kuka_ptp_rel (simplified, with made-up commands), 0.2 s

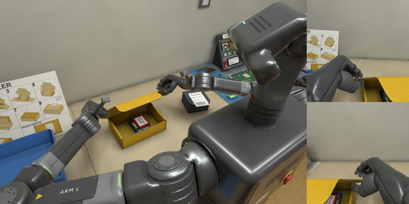R joints 46 48 -55 121 21 -55 98, 515 -103 953, 32 62 -72, 94 -28 18, 26, tips 15 26 124, 21 67 125, 4 68 125, -12 68 122, -27 70 109. L joints 69 67 -82 116 29 -32 104, 522 190 953, 28 -63 -73, -96 -23 -17, 6, tips 15 -31 124, 21 -50 126, 4 -54 126, -12 -63 122, -28 -53 109. Torso joints 291. Base. Camera -134 380 1566, 63 -43 -65, -54 -84 2

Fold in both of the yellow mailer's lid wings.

L: GRIP(0.0)
L: SET_thumb({thumb_x 0.8, thumb_y -10.5, thumb_z -2.9})
L: SET_index({index_x 0.0, index_y 4.9, index_z -2.0})
L: SET_middle({middle_x 0.0, middle_y -4.2, middle_z -0.8})
L: SET_ring({ring_x 0.0, ring_y 1.1, ring_z 0.0})
L: SET_little({little_x -0.1, little_y 4.4, little_z 0.0})
